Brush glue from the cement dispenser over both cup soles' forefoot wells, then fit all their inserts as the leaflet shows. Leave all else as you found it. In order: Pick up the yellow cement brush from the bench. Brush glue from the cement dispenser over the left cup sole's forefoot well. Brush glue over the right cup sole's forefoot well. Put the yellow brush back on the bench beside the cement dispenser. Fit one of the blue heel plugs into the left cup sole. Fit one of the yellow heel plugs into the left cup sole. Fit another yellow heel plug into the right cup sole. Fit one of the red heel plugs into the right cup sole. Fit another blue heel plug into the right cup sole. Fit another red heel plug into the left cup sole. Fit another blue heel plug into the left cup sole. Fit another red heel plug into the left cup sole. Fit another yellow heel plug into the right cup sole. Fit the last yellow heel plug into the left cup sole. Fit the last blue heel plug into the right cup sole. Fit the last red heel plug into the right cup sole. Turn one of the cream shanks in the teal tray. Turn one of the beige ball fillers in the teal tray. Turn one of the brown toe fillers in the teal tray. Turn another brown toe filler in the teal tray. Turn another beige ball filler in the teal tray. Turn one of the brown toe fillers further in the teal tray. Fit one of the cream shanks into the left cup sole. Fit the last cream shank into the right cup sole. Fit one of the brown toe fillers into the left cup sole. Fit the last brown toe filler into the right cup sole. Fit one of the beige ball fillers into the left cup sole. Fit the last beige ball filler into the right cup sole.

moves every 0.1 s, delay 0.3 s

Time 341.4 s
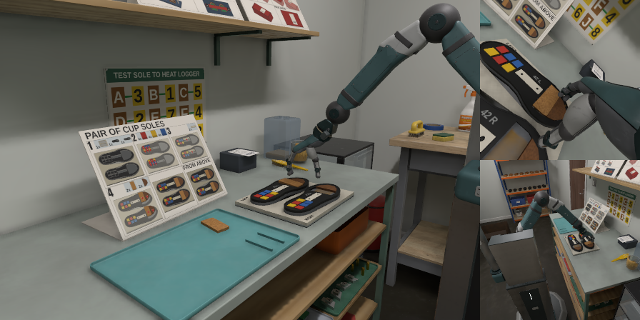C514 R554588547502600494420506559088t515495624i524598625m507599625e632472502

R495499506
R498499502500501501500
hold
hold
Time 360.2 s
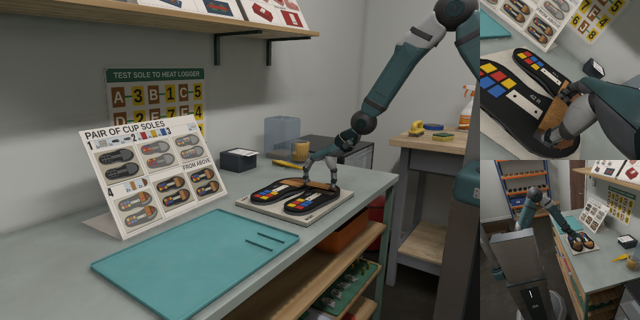C514 R565591528493599492422500562075t515502625i524592625m506592625e636466492

R502506499
R500506500
R500505500
R501503500
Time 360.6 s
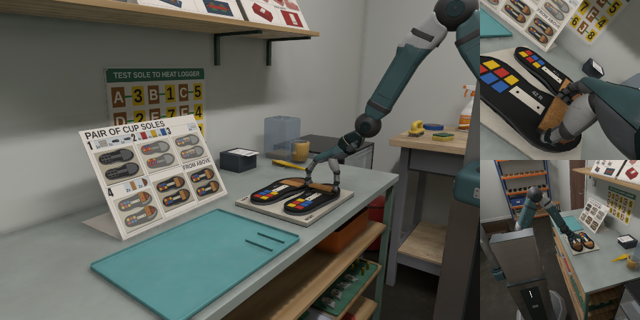C514 R567592527492599493422498563075t515502625i524592625m506592625e636465492

hold
R501501501500501500500
R502501502
R502500502
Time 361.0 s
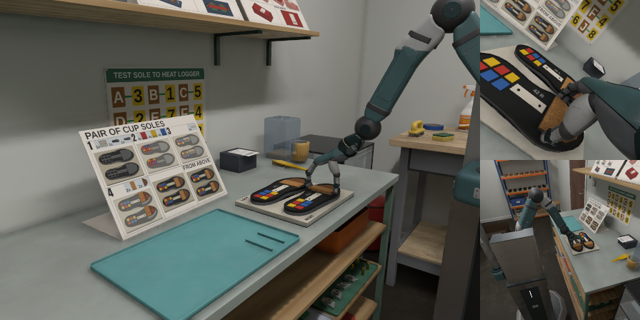C514 R567594527492599493422498563075t515502625i524592625m506592625e634466493

Rt500506500i500496500m500497500
Rt500502500i500499500m500499500
Rt500499500i500501500m500501500
Rt500497500i500504500m500503500
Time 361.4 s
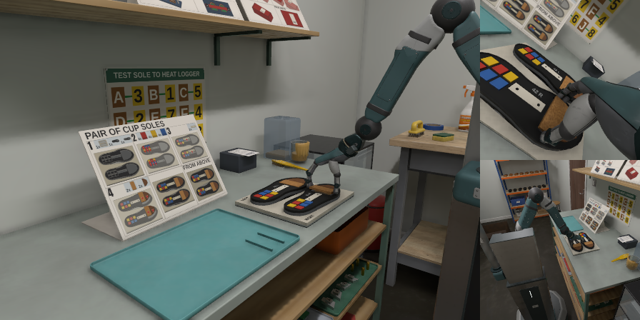C514 R568594528492599493423498563075t516502625i524592625m507592625e635466493

Rt500495500i500505500m500505500
Rt500494500i500505500m500505500
Rt500496500
Rt500499500
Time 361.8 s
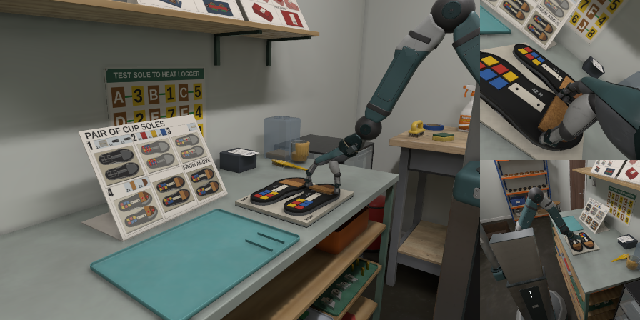C514 R568594528492599493423498563080t516500624i524595625m507594625e635466493

hold
hold
R500499500
R502493500
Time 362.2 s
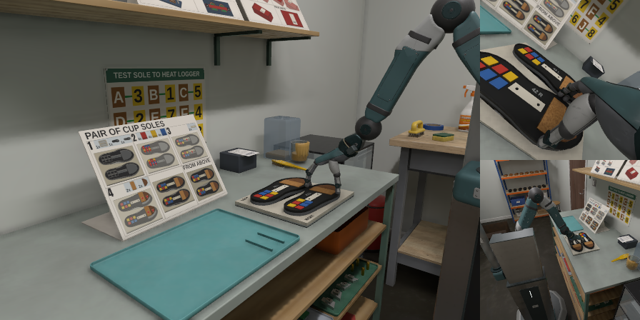C514 R568594528492599493423498563088t515495624i524599625m507598625e635466493

R506488499500499498500
R516489496500496494500
R524494494500494490500
R527497494500493489500
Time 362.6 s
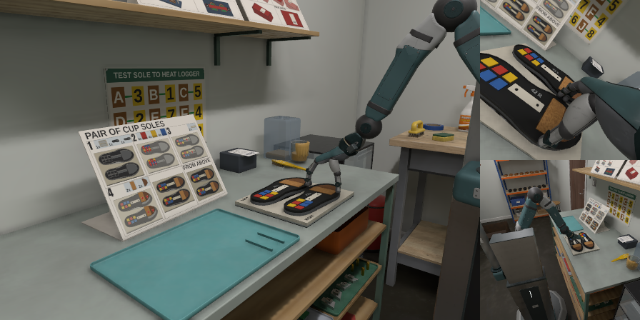C514 R568592528492599493423498563088t516495624i524599625m507598625e636466493

R525500494500493489500
R516505496500495493500
R506508499
hold
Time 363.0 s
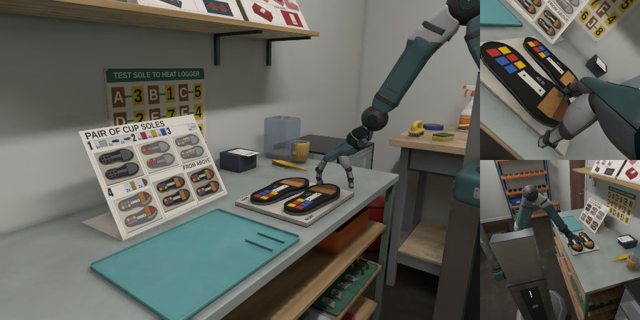C514 R579590525506600493418508556088t516495624i524599625m507598625e642462489

R500502500
hold
R500500500
R498494502500501500500
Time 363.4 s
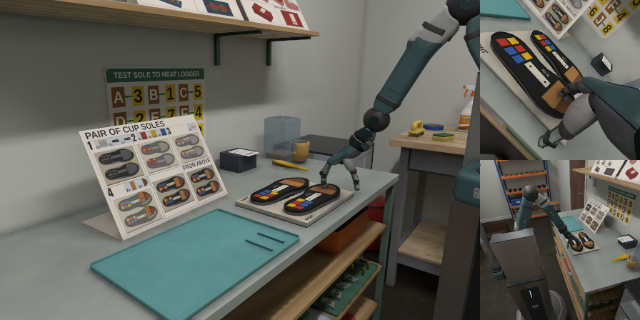C514 R582592525510599494417512554088t516495624i524599625m507598625e642462490

R497487504500502502500m500500501
R493488508500505505500
R489493512500508507500
R486496515500509508500
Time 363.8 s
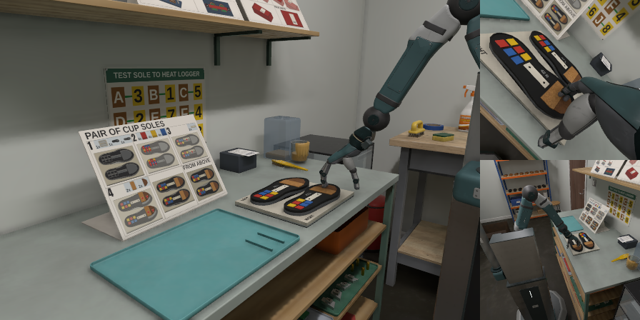C514 R581590525510599493417512555088t516495624i524599625m507599625e643462489

R486497515500508509500
R489497512500507508500
R492497509500505506500
R496499506500503504500
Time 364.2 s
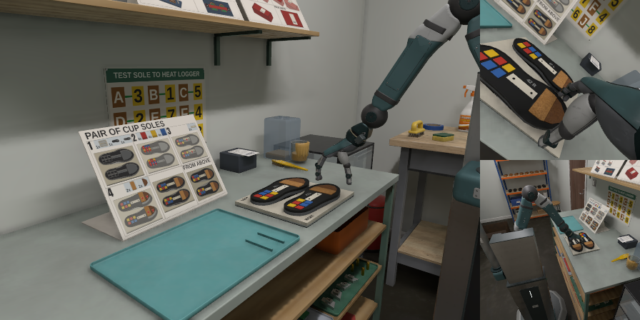C514 R576587530499600493423504563088t516496624i524599625m507599626e643462490

R499500502
hold
hold
hold
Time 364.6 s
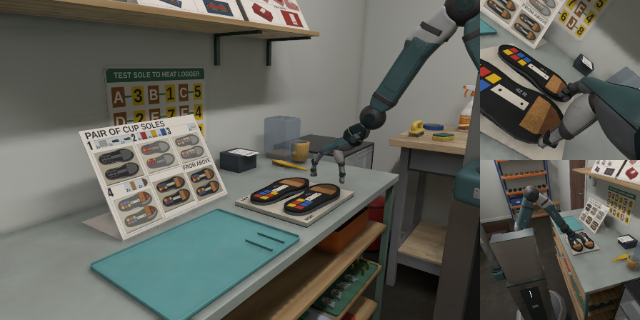C514 R573587533491599493427498568088t516496624i524599625m507598626e642463491

hold
hold
hold
hold
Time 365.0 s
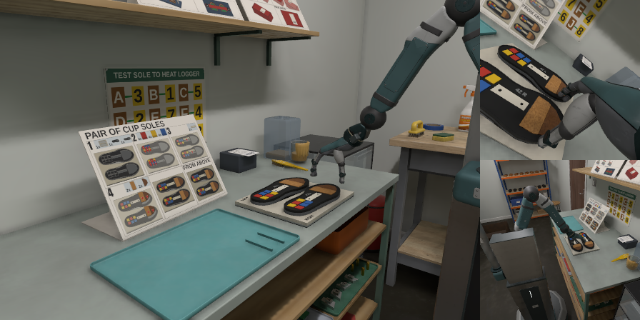C514 R573587533491599493427498568088t516496624i524599625m507598626e642463491

R500500501
hold
R500500501500500500500
hold
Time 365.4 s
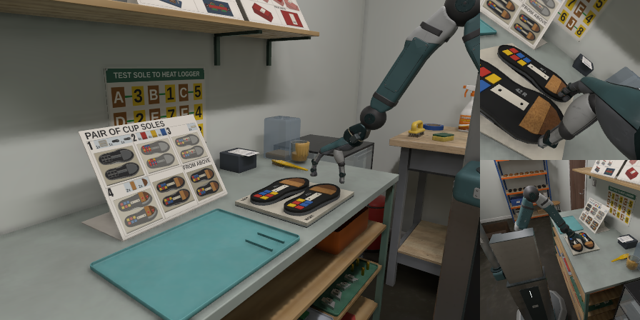C514 R573587533491599493427498568088t516496624i524599625m507598626e642463491

hold
R503493499501499499500t500499500i500501500m500501499
R506483498502497498500t500495500i500503501m500504500
R510469497503496497500
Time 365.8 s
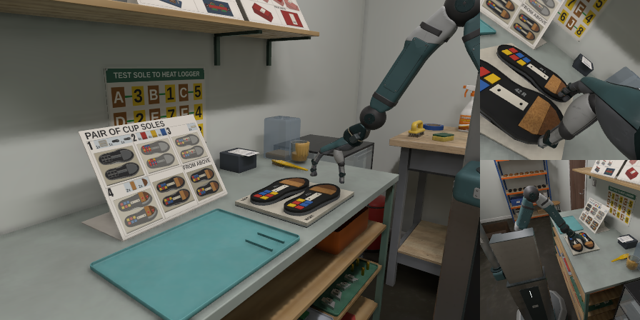C514 R573587534491599493427498568088t516496624i524599625m507598626e642463491

R513458497503494496500t500495499i500504499m500505500
R514455496503494495500t500497499i500503499m500504499
R514460496503494495500t500497500i500504499m500504500
R510477498502495496500
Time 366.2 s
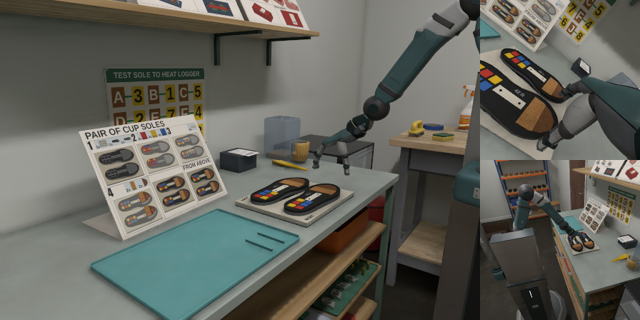C514 R576577533494600496424498565096t515491624i524602625m507602626e648460487

R505493499t500499500
R501501500500499499500
hold
hold
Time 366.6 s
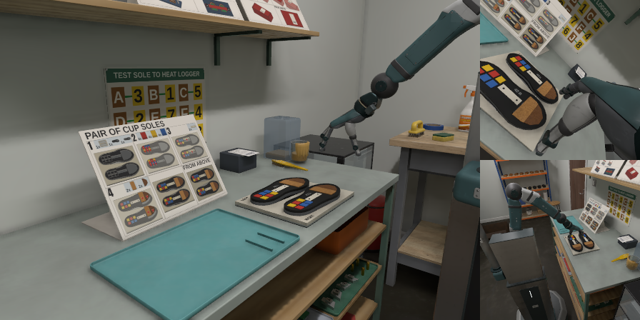C514 R581564532500600500419500559096t515487623i524606624m507607626e661455478

hold
hold
hold
hold
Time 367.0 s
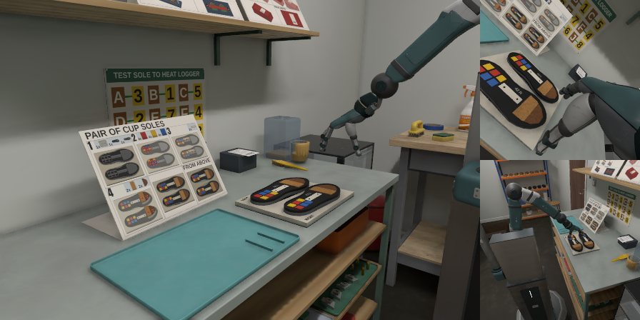C514 R581564532500600500419500559096t515488623i524606624m507607626e661455478

hold
hold
hold
hold
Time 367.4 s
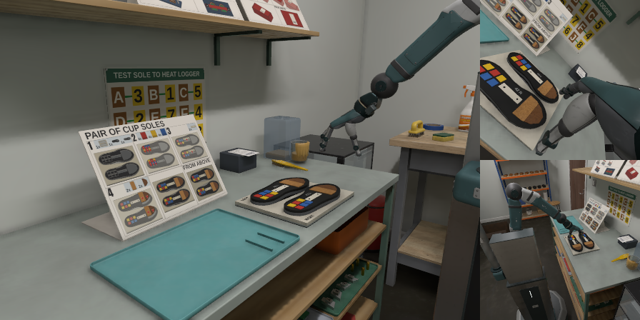C514 R581565532500600500419500559096t515488623i524606624m507607626e661455478

hold
hold
hold
hold
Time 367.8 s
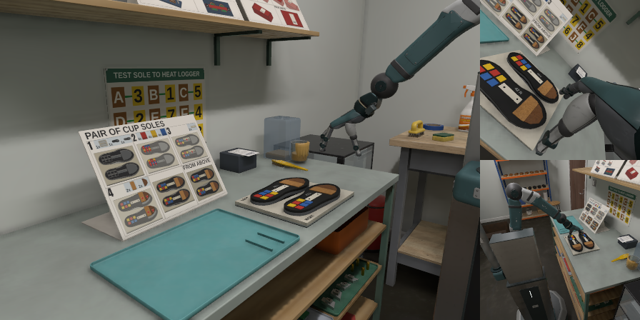C514 R581565532500600500419500559096t515488623i524606624m507607626e661455478

hold
hold
hold
hold
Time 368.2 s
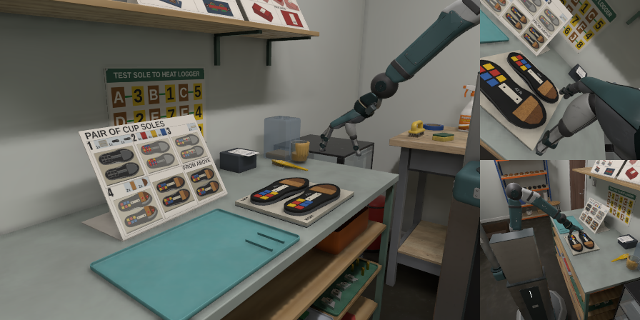C514 R581565532500600500419500559096t515488623i524606624m507607626e661455478

done
